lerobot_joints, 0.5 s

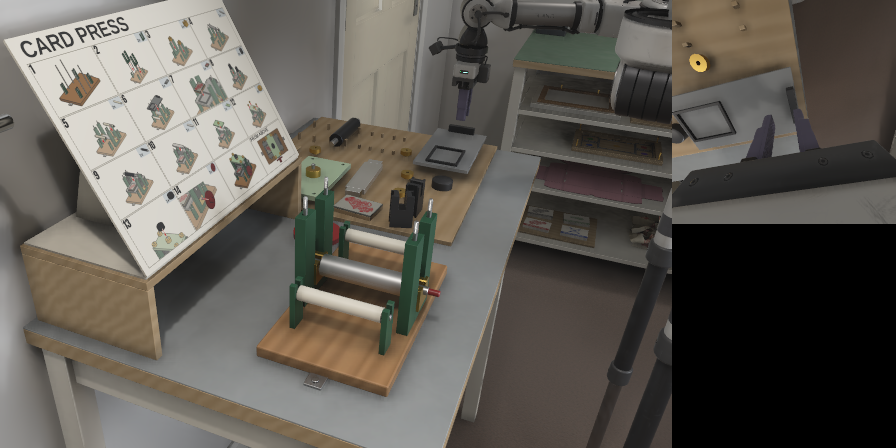R joints 99 95 -88 114 -84 89 16, 576 -299 89, 0 0 -100, -1 -100 0, 28. Torso joints 618. Base. Camera 357 1095 550, 30 -82 -48, -93 -37 4
{"j1.pos": 98.8, "j2.pos": 95.5, "j3.pos": -88.4, "j4.pos": 113.8, "j5.pos": -84.1, "j6.pos": 89.3, "j7.pos": 15.5, "grip.pos": 25, "t1.pos": 618.3, "forward.pos": 0.0, "left.pos": 0.0, "turn_left.pos": 0.0}

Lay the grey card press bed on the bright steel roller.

{"j1.pos": 99.2, "j2.pos": 95.5, "j3.pos": -88.6, "j4.pos": 112.1, "j5.pos": -84.4, "j6.pos": 89.3, "j7.pos": 13.4, "grip.pos": 25, "t1.pos": 618.4, "forward.pos": -0.1, "left.pos": -0.1, "turn_left.pos": 0.0}
